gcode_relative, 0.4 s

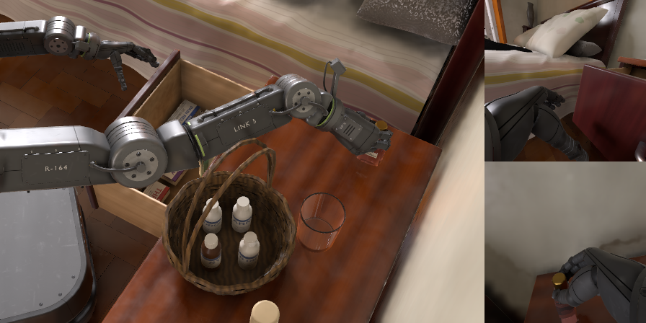R 827 -230 289, 71 27 -65, 35 -94 0, 20, tips 13 20 105, 20 53 106, 6 53 106, -8 34 55, -18 33 50. L 440 204 79, 41 -64 -65, -88 -46 -10, 81, tips 13 10 103, 18 -89 104, 3 -89 105, -11 -90 102, -24 -88 86. Camera 332 -808 1214, 20 52 -83, 96 -29 5

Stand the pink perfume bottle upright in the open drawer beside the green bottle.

T1 G91 G1 X0.0 Y0.0 Z0.7 A0.0 B0.0 C0.0 S4.1
T1 M100 (thumb) 0.4 8.8 -1.2
T1 M100 (index) -0.5 -4.1 -1.0
T1 M100 (middle) -0.4 -1.7 -1.3
T1 M100 (ring) 0.0 -0.1 -1.0
T1 M100 (little) 0.7 0.7 -0.9
T2 G91 G1 X-0.4 Y-0.3 Z0.8
